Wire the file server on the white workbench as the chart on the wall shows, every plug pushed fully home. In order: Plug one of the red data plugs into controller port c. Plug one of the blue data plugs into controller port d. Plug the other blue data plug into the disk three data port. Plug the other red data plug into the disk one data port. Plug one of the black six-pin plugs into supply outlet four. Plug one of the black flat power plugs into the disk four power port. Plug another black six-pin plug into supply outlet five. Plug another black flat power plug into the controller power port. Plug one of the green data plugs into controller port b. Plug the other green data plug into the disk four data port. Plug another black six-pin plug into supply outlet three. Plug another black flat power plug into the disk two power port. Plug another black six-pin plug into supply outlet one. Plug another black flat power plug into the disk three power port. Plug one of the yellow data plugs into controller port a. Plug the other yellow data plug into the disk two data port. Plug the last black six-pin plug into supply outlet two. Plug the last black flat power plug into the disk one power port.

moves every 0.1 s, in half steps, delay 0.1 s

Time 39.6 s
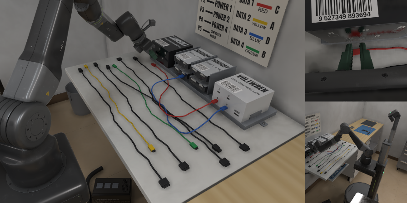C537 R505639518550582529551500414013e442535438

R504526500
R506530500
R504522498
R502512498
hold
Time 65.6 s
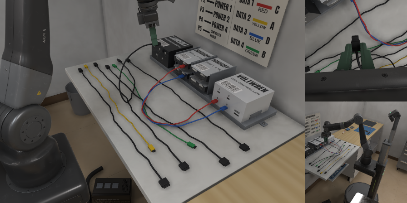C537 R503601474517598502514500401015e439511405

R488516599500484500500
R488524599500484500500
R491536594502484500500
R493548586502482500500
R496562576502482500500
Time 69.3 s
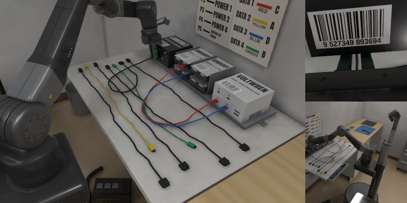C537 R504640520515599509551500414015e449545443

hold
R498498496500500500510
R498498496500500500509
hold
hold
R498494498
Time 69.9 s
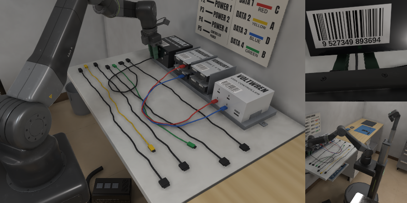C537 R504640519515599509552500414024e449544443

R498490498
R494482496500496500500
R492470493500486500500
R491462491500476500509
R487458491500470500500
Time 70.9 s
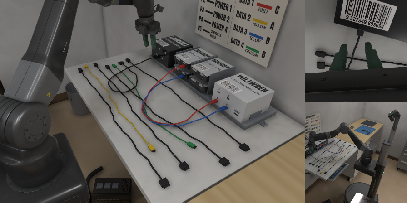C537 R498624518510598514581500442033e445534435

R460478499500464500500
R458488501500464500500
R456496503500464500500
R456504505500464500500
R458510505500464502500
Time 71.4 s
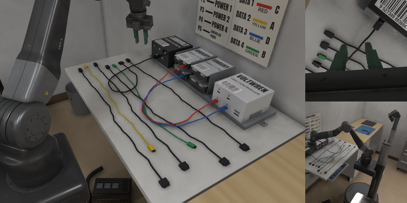C537 R487621518505598516596499473033e440530433

R458516503500464502500
R460518503502464500500
R462520503502464500500
R464522501500464500500
R464526501500464500500
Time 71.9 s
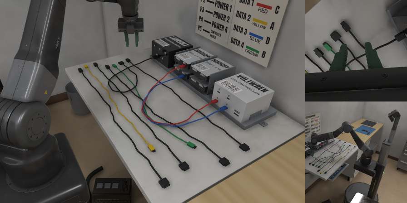C537 R476626520499598517600500508033e437530435

R466528501500466500500
R470530500500466500500
R470532500500464500500
R472532500500464500500
R476530498500464500500
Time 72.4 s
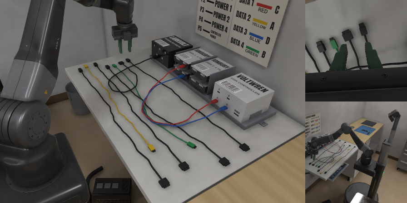C537 R467635521493599516591500541033e435533438

R482524499500468502500
R488514499500474502500
R494506498502484500500
hold
R498498496500498500500
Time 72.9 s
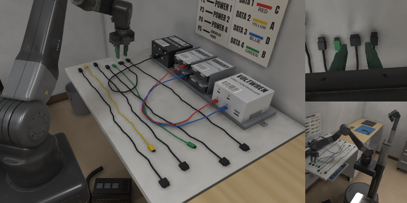C537 R463640521489598514579500561033e435535440

hold
hold
R500510498
R498522498
R498532498
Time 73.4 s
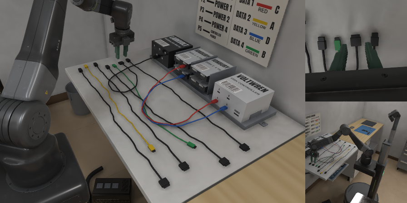C537 R463642521489598514579500562033e435537441

R498532498
R498524496
R498514496
R500506498
hold
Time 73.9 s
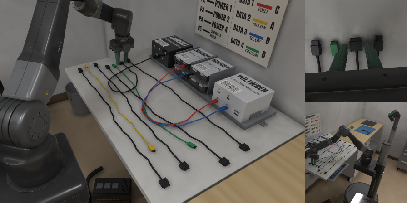C537 R463649521489598514579500562033e436539443

hold
R498498496500500500467
hold
hold
R500496498
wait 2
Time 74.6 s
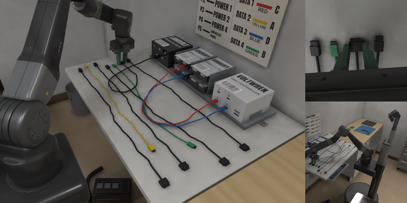C537 R463649521489598513579500562023e436539443

hold
hold
R498486494500508500500
R497470492500518500500
R493444485500524500500
R492424479500528500500
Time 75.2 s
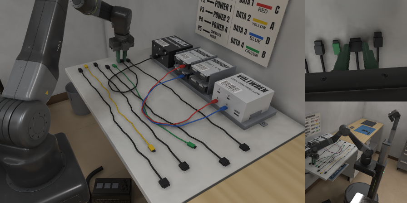C537 R463643520491598515585500552023e434535440

R494408471500530498500
R501402466500530500500
R509404457500530500500
R520410449500532500500
R531420442498532500500
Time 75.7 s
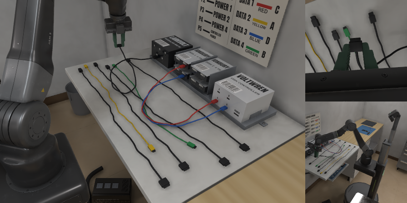C537 R464617510496598517597500525023e431520423

R541430435498530500500
R554448428500530500500
R562462425500532500500
R568478425498532500500
R572488425498530500500
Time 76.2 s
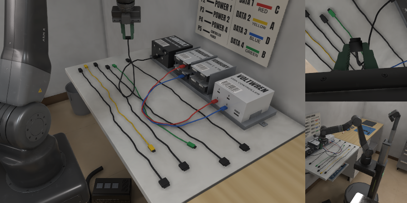C537 R480605491501598517600500495023e434511408

R574496425500530500500
R574502425500532500500
R576506426498532500500
R576508428498530498500
R576512430500530498500
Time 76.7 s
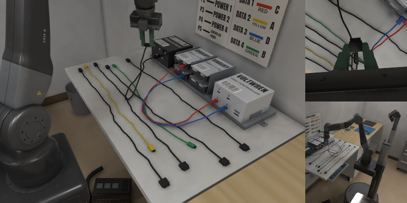C537 R501606471505599516594500466023e440509400

R577518434500530500500
R579528440498530500500
R578540446498532500500
R575552458500532498500
R571562469500530498500
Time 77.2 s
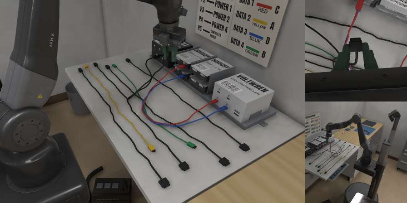C537 R522615456510599514580501440023e451513400

R563574485500530498500
R556580498500532498500
R543574509500532500500
R529562512500530500500
R517544509500524498500
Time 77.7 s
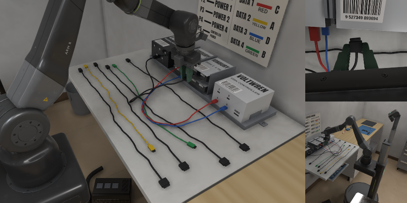C537 R537636456513599510558500419023e465524410

R510526505500518498500
R504510500
R500502500
hold
hold
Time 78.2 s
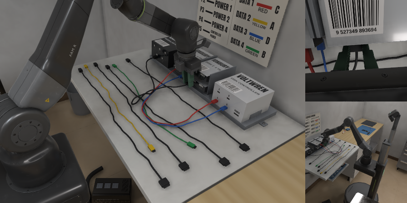C537 R538639457514599509552500414023e467526412

hold
hold
R498498498500502500500
hold
hold
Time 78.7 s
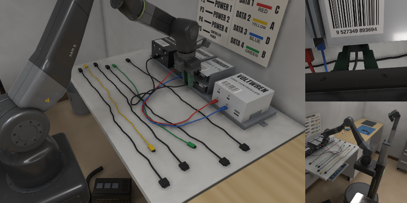C537 R538639457514599508551500414023e467526412

hold
hold
hold
hold
hold
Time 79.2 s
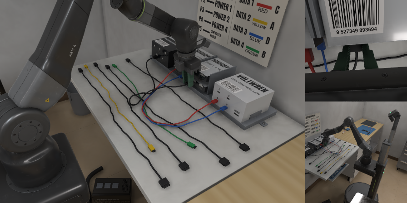C537 R538639457514599508551500414023e467526412

hold
hold
hold
hold
hold
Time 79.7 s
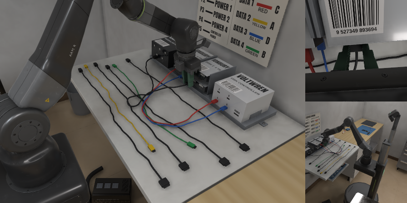C537 R538639457514599508551500414023e467526412

R502498500
R506498502
R508498503
R508498503
R510496505
R513496507
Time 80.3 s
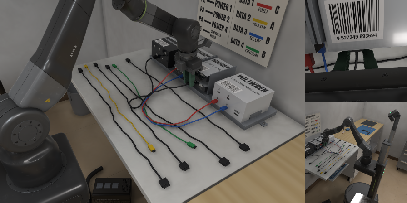C537 R539640458514599508551500414023e468528413

R517496509
R519496512
hold
hold
R506496502
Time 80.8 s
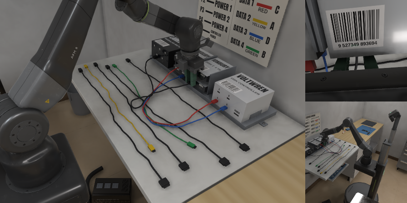C537 R541640459512599507551500414023e469529414

R500496500
R498496498
R496496496
hold
hold
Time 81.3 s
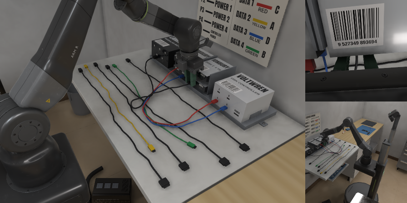C537 R541640459514599508551500414023e468528413

R496496498500500500510
R496496498500500500509
hold
hold
R498498498
hold
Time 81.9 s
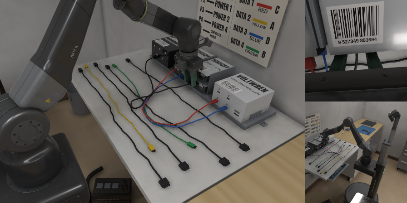C537 R540639458514599509551500414032e468528413

R498492496500494500500
R494480496500484500500
R486460495500474500500
R478436494500468500500
R465424505500464500500
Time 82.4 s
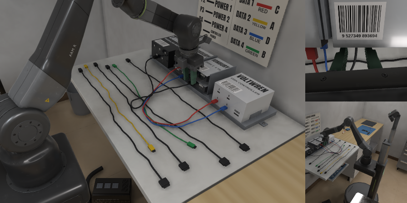C537 R538633458513599510563500422032e464523409

R448426524500462500500
R436446545500462500500
R431470563500462500500
R430490573500462502500
R432502577502462502500
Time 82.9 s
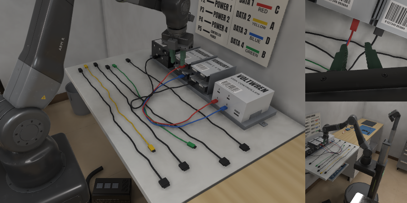C537 R523619469509599514586500450032e454518410

R432508575502462500493
R432508575500462500500
R432506577500462500500
R432508577502464500500
R432508575502464500500
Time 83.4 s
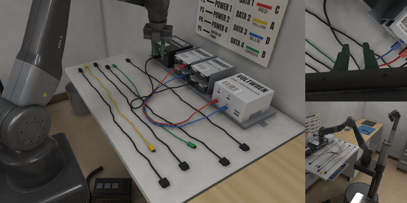C537 R504621491503599516599500484025e448522420

R432508575502462500500
R432510575502462500500
R432514575500462500500
R434522571500462500500
R436536569502462502500
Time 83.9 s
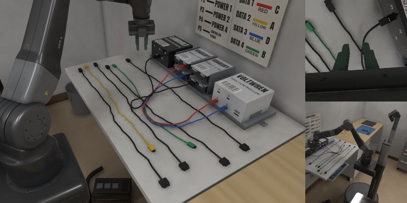C537 R485625512497599516598500520025e442530432

R443548560502462502500
R452556546502462500500
R463550533502466500500
R479536518502474500500
R489518507500484500500
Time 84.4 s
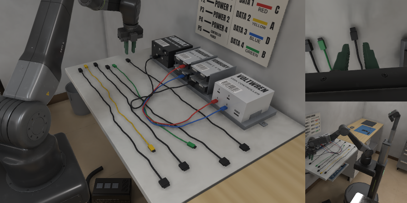C537 R472639526491599515585500552025e439540443

R496504500500492500500
hold
hold
R500508498
R500520498
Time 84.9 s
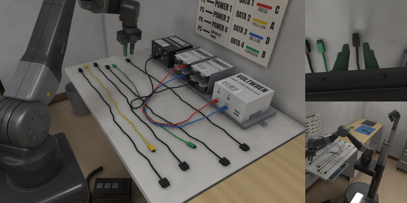C537 R472640527490599514582500557025e439542444

R498530498
R498532496
R498524496
R500514496
R500504498
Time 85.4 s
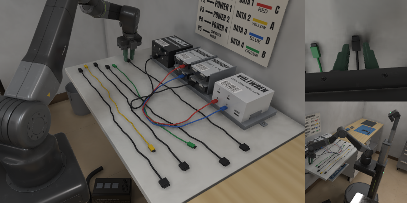C537 R472648527490599514582500557025e440545447

hold
R498496498500500500475
hold
hold
R500498498
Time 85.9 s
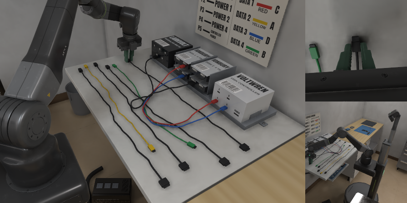C537 R472648527490599514582500557015e440545447

hold
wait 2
R496492496
R494484494502502500500
R491472487502512500500
R489462483500520500500
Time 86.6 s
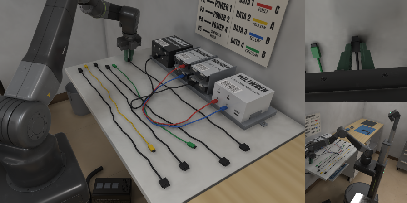C537 R471646526490598515583500555015e439542445

R490454479498528500500
R492450477498536500500
R496450474500538500500
R502452472500538500500
R510454471500538500500
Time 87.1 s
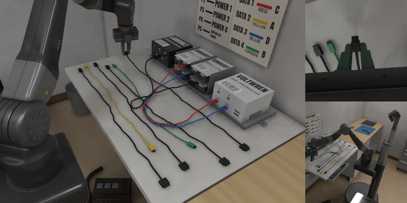C537 R469634521495598517596500527015e436531436

R518458469500538500500
R527466468500538500500
R535472467500538500500
R539476467500538500500
R542482469498536500500
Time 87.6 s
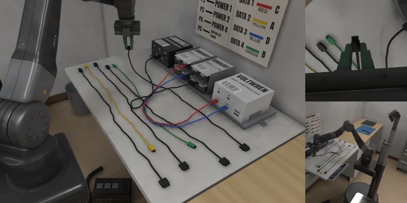C537 R476625513501598518600500490015e437525429

R544488471498536500500
R546494473500538500500
R548500478500538498500
R550508480500538498500
R547516486500538500500
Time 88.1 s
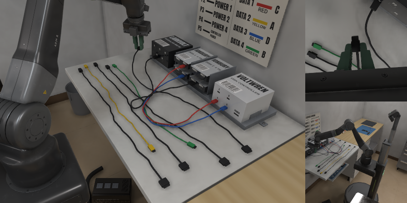C537 R489623506507599515590500456015e441525427

R545522489500538500500
R542528495500538500500
R538534499500538500500
R536536503500538498500
R532538506500536498500
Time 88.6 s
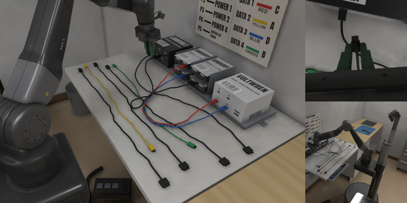C537 R501631505512599511568500426015e447532432

R526534506502530500500
R520528506502522500500
R514518503500512500500
R508512503
hold
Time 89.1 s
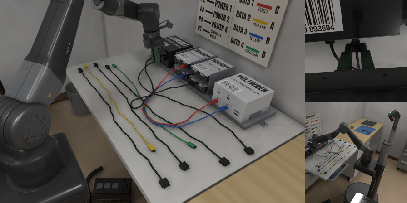C537 R507640507514599508551500414015e451538437

hold
hold
R502498498
R506498500
R508498501
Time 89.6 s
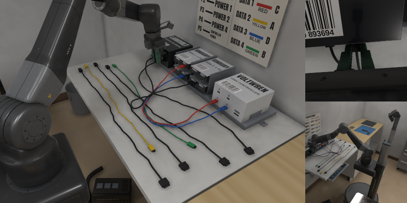C537 R508640508514599508551500414015e451538437

R508498503
R512498505
R517498507
R519498510502500498500
R521498510
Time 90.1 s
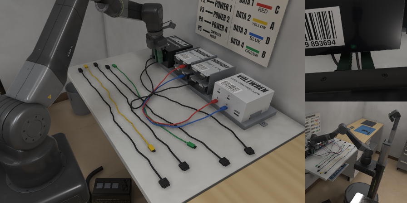C537 R511640509513599508551500414015e453541439

R513498507
hold
R508498503
R502498498
R498498498
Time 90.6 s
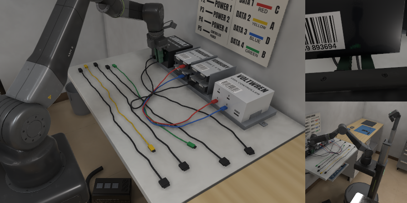C537 R511640509514599508551500414015e453541438

R498498496
hold
hold
R498498496500500500510
R498498496500500500509
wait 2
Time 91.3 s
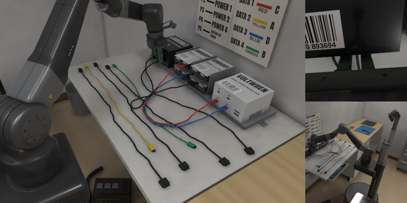C537 R510640509514599509551501414023e453540438

hold
hold
R498490498500506500500
R494480496500512500500
R491458489500520500500
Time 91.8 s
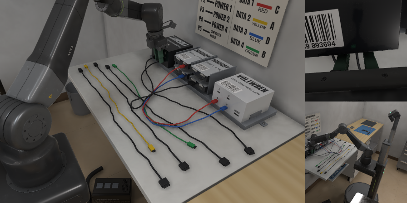C537 R510638509514599508547500412024e452539438

R487432481500526500500
R493420463500530498509
R507422440500532498500
R522440421500530500500
R537466411500530502500
